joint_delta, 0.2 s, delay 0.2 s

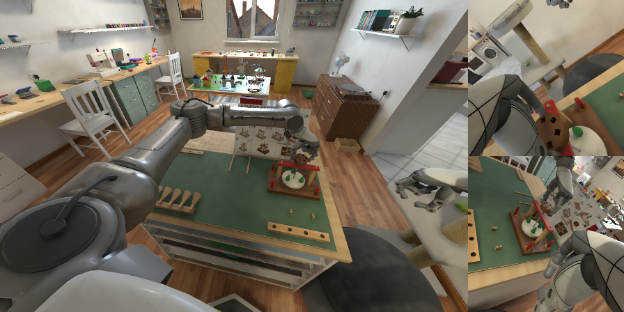R joints 75 85 -76 115 107 -44 -17, 603 -303 240, 0 0 -100, 52 85 0, 6, tips 17 35 123, 18 67 124, 7 47 80, -11 44 71. L joints 78 40 -71 88 91 -51 -10, 714 10 191, 1 0 -100, -33 95 -1, 36, tips 12 -12 134, 16 -80 135, 7 -49 68, -11 -46 60. Torso joints 722. Base. Camera 131 38 648, 66 35 -66, 47 -88 0

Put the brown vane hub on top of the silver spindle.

R500500500500500500500499t500501500i500499500m500500500r500500500 L497495498494501498492485t500482498i503518496m500500500r500500500 B500500500
